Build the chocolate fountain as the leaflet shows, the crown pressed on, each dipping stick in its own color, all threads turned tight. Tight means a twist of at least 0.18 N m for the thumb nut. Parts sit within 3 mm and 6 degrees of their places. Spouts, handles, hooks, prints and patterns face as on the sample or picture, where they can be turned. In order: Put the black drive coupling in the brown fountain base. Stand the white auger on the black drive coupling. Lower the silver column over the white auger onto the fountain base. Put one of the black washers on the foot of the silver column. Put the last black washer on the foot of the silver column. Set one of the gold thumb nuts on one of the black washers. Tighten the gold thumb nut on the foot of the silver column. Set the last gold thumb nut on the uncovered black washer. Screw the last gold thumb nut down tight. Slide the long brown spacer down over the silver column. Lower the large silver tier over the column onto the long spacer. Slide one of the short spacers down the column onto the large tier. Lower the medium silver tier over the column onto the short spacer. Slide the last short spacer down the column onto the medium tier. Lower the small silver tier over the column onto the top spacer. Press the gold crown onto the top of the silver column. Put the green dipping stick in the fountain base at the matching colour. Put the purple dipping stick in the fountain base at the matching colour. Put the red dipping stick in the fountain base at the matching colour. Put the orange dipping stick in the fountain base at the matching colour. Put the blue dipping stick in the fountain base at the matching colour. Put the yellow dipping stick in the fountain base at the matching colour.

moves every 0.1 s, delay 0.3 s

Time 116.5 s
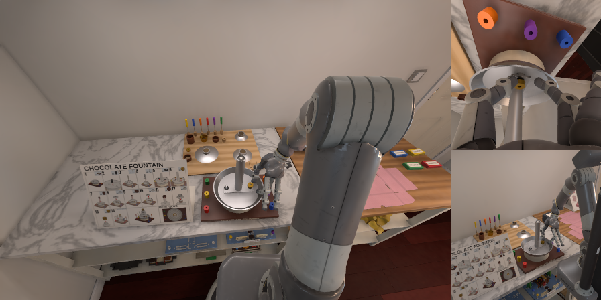C546 R535667360460590486526496403031t500473675i530625657m500527678r470625657e543535302

R488500485t500496501m500495499
R485500490
R483500496m500496500
R484500502t500499500m500495500
R483500511m500493499
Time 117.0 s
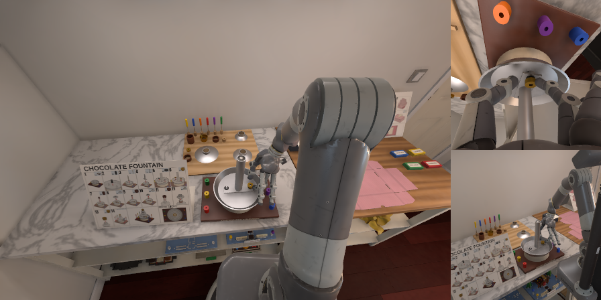C546 R532667363460591485526496404034t500472676i530625657m500530678r470625657e541536304

R488500511m500493499
R499500491m500490498
R509500474
R511499483m500497499
R510500500500499500500m500502500
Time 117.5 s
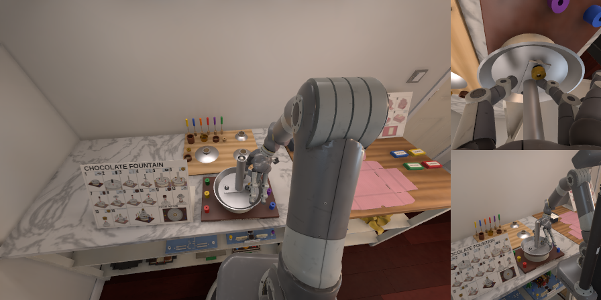C546 R523667365460590485526496404035t500471676i530625657m500529679r470625657e539536304

R509501506500497500500m500504501
R508500503500494500500
R504500501500489499500
R500501502501485498500
R499501502501483498500
